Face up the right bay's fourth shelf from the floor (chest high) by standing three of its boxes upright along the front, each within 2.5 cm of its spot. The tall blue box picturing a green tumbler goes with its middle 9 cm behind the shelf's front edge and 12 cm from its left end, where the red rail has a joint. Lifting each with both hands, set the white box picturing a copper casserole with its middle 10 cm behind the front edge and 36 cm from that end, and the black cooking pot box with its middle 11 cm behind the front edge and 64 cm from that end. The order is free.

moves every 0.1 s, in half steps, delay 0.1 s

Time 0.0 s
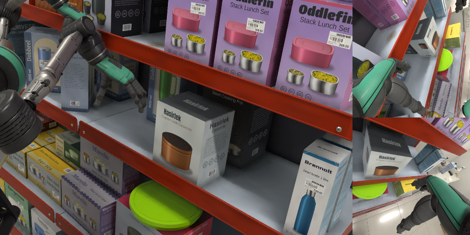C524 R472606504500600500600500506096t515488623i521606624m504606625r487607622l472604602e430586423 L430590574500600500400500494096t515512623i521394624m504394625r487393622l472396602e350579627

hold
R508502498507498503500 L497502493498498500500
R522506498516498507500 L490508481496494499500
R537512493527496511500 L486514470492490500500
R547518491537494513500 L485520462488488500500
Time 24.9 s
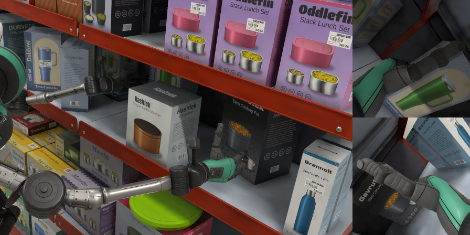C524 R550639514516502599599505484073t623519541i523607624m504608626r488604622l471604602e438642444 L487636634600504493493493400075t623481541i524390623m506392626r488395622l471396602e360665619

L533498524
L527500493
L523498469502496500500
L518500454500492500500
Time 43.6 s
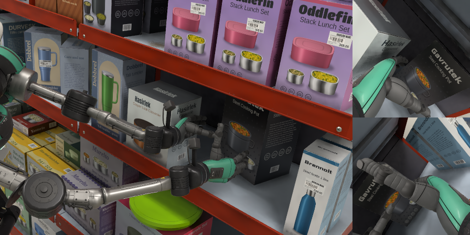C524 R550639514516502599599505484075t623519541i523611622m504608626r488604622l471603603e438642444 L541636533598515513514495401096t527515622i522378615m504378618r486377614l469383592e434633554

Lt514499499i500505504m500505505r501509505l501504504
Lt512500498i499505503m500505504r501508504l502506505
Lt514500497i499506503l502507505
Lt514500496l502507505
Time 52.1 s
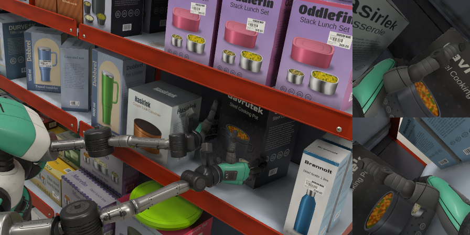C524 R569652530533500594594501467080t623519541i523613621m504615624r488612620l471603603e458669451 L558645549598511519519496402082t623481541i523386621m504383624r487387620l470396603e450667559

R474496468499488506500r500491503 L474498438i499509504m500501500r500506501l497503502e493490473
R474496468499488506500 L475500435496504501500m500499498r501502500
R473494466499486506500 L473496434i498504502m500498498r500500499
R471496465499486506500i501495502m500492502 L471500436498504500500m500498497r500500499l499500500
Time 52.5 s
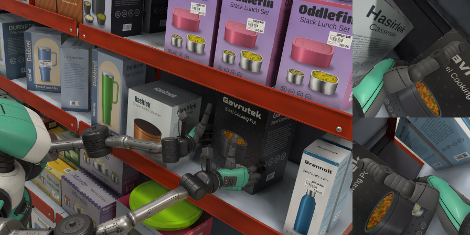C524 R565651520527502596596505473080t623519541i523613621m504615624r488613620l471603603e457673439 L551645538597512519520494402081t623481541i522387621m504384624r487387620l468399604e449665553

R473494466499486506500r500490503 L473498436496502501500i499504501r500501499l499497498
R476496468499488506500 L476498437i499503501m500500499r500502500l500495497
R476496470499488506500 L476500441m500501501r500504501l501495497
R479496476499490504500 L480500451498504498500i500503502m500504504r500506503l502495497
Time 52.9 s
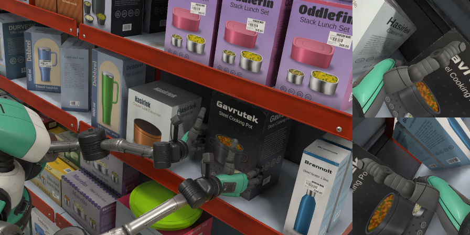C524 R561651513521503598597508479080t623519541i524612621m505615624r488612620l471603603e456675434 L546644529597513520521492402084t623481541i522384620m504382621r487385618l467397603e447664548

R483496485499492504500i499497501r500490503 L487500464m500505504r500506504l503499499
R487496496 L495500476498504500500i501504502m500506504r500505504l503502501
Li501506503m500508504l503502502
Rr501490503 Li501507503m500510504r501510504
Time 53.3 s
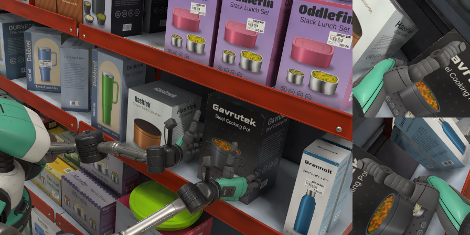C524 R559650508518505598598510482079t623519541i524612621m505615624r488612620l471603603e455676430 L543644523597513520521491403084t623481541i522383619m504381624r487384619l471394601e446664544

Li500508503m500512503r501512504l501501501
R493498505 L502500491m499510502r500509503
R506496497500500500500 L496500501500498498500i499505502m499507501r500507502
R519492492502502498500 L491496516500492498500i499501500m499505500r500504500
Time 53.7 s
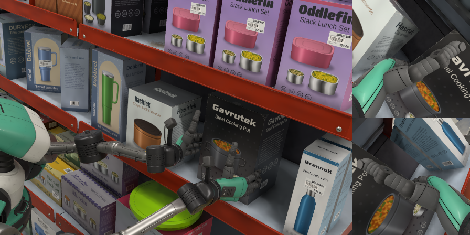C524 R560650507518505598598510482079t623519541i524612621m505614624r488612620l471603603e455676431 L542644523597514520522491403080t623481541i522388622m504385625r487389621l471396602e446664544

R523476502503504493500i501496502 L504486534502500498500i499494497m500501498r500500498
R521462516504504489500m500499500r499498501 L521476547501512496500i500494497m500496498r500496498
R520454529505502485500r499501500 L531472555501518494500m501494499e514488571
R522458530503500485500m500501500 L533474553501516494500i501498499r500497500e504484564
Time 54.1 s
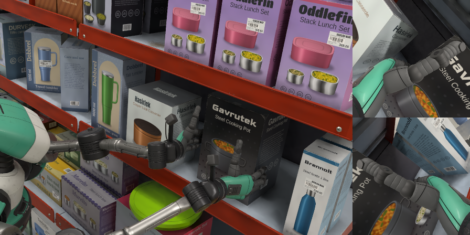C524 R564646507520502598598505480074t623519541i524608623m504608626r489603623l471603603e456675436 L544642529597512520521492402078t623481541i521389622m503388624r487390620l471396602e448663550

R521464523504500489500 L531478543501514496500e505494548
R516472517504500491500 L526484530501512496500e504500534
R503486516503498493500 L518490511502510498500
R489494516502494498500 L513494493500510498500
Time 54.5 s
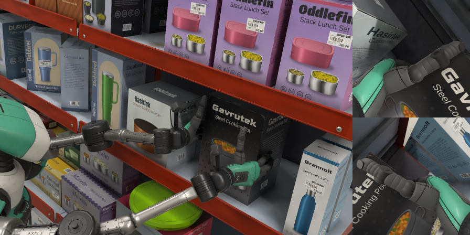C524 R568638514519497598598497481074t623519541i524607624m504609626r488604623l471603603e458673451 L551637538599508509509492401080t623481541i522390622m504384624r487387620l471396602e449662561

R479498516500494500500 L511498482500512498500
R474498523500492500500 L510498480500512500500i500497498
R475496527500492500500r500495501 L511498482500512500500i500497498
R477494529 L509496482500512500500i501498499m500507502r500507502
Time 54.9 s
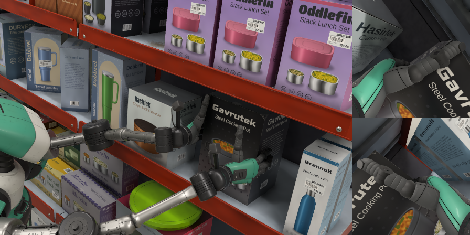C524 R566638515517497599598496483080t623519541i524613621m504615624r488611620l471603603e458674448 L553636536600508503503492400086t623481541i521383619m504379622r487383618l471396602e449662561

R479486527500492500500m500493502 L507490482i501501500m500513504r501511504
R481478526l499501500 L505482483r501514505l499503502e492486491
R481470526i501493503l497501500 L502474481l498504503
R478464525l500501500 L498468480i502502501m502514504
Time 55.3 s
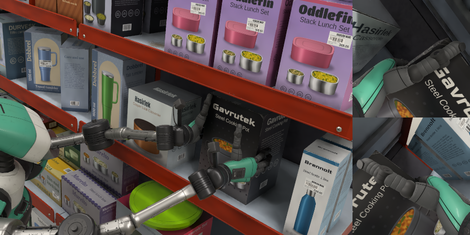C524 R566636515517497598598497483081t623519541i523615620m503616624r486613619l471603603e458672448 L554635536600509502502491400087t623481541i521381618m503377621r486381617l470395602e448660560

R476464525 L496470480m503514504l498505503
R477468527i501493503l503501500 L498472480m504514504l498504503
R479476527 Lm505514504
Lm506514504l498504503
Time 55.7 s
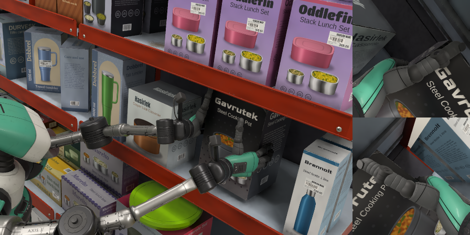C524 R565632515518498598598497482082t623519541i523615620m503617623r486613619l471604602e458670451 L554631536600509502502491400086t623481541i521382618m503379622r485383618l469397603e447658558

Ri501493503l500500501 L501494482l497502501
R477488527m501490503l497499501 Ll497500501
Rm501489503l497498501 Lm503513504l497501501
Rl499500501 Lm501512504l499502502
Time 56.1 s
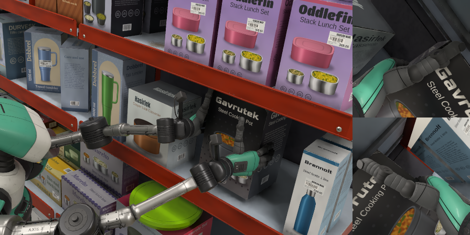C524 R566632515518498598598498482082t623519541i523616620m502617623r486613619l470604602e458669451 L554631536600509501502491400085t623481541i521382619m506380622r486383618l468397603e447658558

Rl502501500 Li501501500m500512504l500502501
Rl502499501 Lm498511504l501501501
R476488523l501500500 L498492478m498511504l502500500
R464480515l501501500 L490488469m498511504l502499499
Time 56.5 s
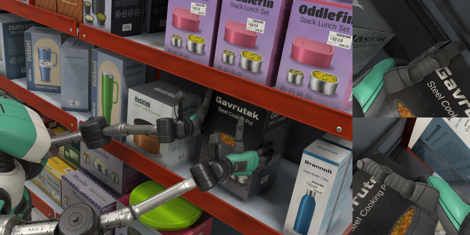C524 R566632515518498598598497482082t623519541i522616620m502617623r486613619l470604602e458669451 L554630536600509502502491400085t623481541i521383619m504380622r485383618l468397603e447658558

R454474505i501494503r502491503l499501500 L479484455l502499499
R446474494501488496500l497500500 L471486444m499513504l501499500
R443484491 L466492441501506496500m500513504l500499500
R446502496i501493503l497499501 L469508445m501514504l498499500
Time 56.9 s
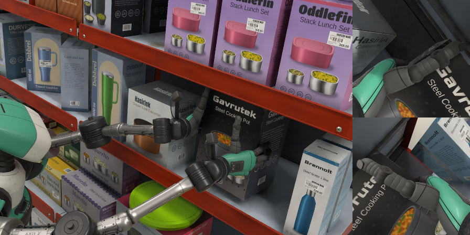C524 R561630510517498598598497483082t623519541i522616620m502617623r486614619l469604602e456671438 L549629531600509502503491400086t623481541i521382618m503379622r485383618l469396602e446657556

R454516503502488498500l498496503 L476520452m502515504l497501501
R464522513 L489528463m503515504l498501501
R472522522l500495503 L497526474502508498500m504515504l499502502
R475516527l501496502 L500520480l500503502
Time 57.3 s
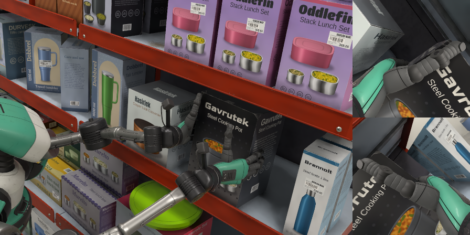C524 R557635506517498598598498483082t623519541i522616620m501617623r486614619l467603603e454674430 L545633526600508503504491400086t623481541i521382618m504379622r485383618l467396602e447659557

R479510527l503496502 L499514482i501501501m503514504l501503502
R493506518500490498500l504496502 L496508491500502498500m502514504l501503502
R509502506500494500500 L492504502500496498500m500514504l501503502e500496498
R516500499500498502500l502497502 L487500507500492498500i500501500m497513504l500501501
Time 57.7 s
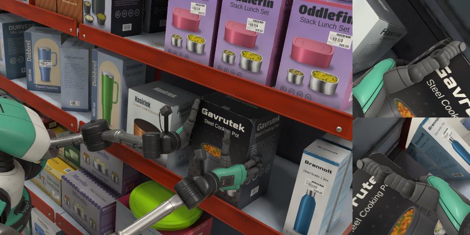C524 R557638505517498599599495483079t623519541i524613621m503614624r487611620l470601604e455677430 L544637526600508505506492400084t623481541i523383619m507382623r487385619l469398604e448660558

R515498495500502502500i500497501l501502499 L484498511498490500500i501500500m495512504r500509503l501498499
R509498494m500497501l501505498 L489496508m494506503l502496498
Rl501506497 Lm495496500l503497498
Rm500499500 L498498500m500491498l502498499
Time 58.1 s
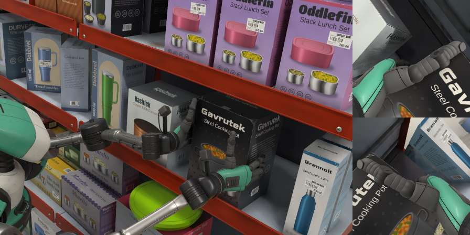C524 R560638504518498598598496482073t623519541i524609623m504606626r488604622l471601604e455677432 L542637528599508510511492401077t623481541i523385620m501394627r487395622l470397603e448660559

Lm503491497
hold
hold
hold
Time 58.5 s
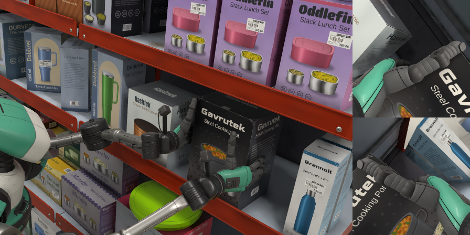C524 R560638504518498598598496482073t623519541i524609623m504605626r488604622l471604602e455677432 L542637528599508510511492401082t623481541i523384620m503384624r487396622l471396602e448660559

Ll501500500
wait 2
R487498484 L481500487
R473500466 L461502469500502502500
R460502451500500502500 L446502451502504502500e494488501
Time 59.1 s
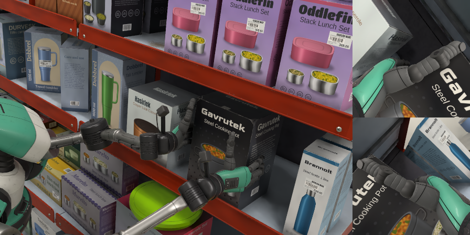C524 R558638502518498598598496482073t623519541i524609623m504605626r488604622l471604602e455677431 L539637527599508510511492401082t623481541i523384620m503384624r487396622l471396602e448660559

R455502444501498504500 L438502443502506502500e489476498
R456502443499498504500 L436502441503508504500e491480494
R459504447497498505500 L439504438501510506500e491486487
R465510448497498505500 L448506433501516506500e490482481
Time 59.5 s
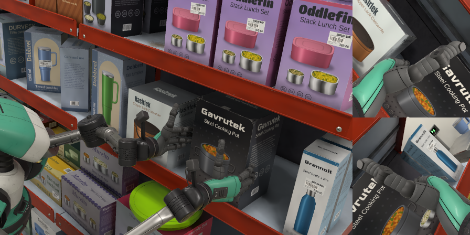C524 R549639489517499598598499483073t623519541i524609623m504605626r488604622l471604602e446679414 L525638513599510504504493400082t623481541i523384620m503384624r487396622l471396602e446656558

R471512444499500504500 L458504429501520506500e485476485
R472514440499500506500 L467506425500526508500e484474483
R474514440499500506500 L475506421500530508500e487482484
R479514443497500505500 L477506425499530506500e491488483
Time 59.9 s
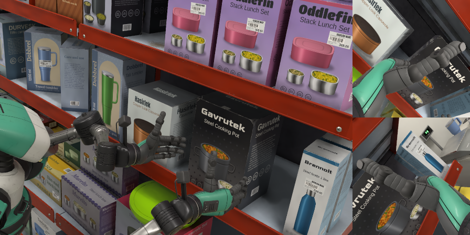C524 R543642476518500598598503482073t623519541i524609623m504605626r488604622l471604602e439681405 L518639496598515486487493401082t623481541i523384620m504384624r487396622l471396602e443651554

R482516448497500505500 L481508432499528506500e489486488
R484508460 L485504446499522506500e489486488
R488506472 L489502463499516504500
R495504485 L494500481
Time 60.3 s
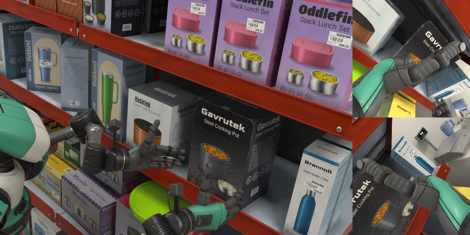C524 R540645467518502598598505482073t623519541i524609623m504605626r488604622l471604602e435683400 L514641483594519471472492404082t623481541i523384620m504384624r487396622l471396602e441649551

R499500496500500500500
hold
R498498502
hold
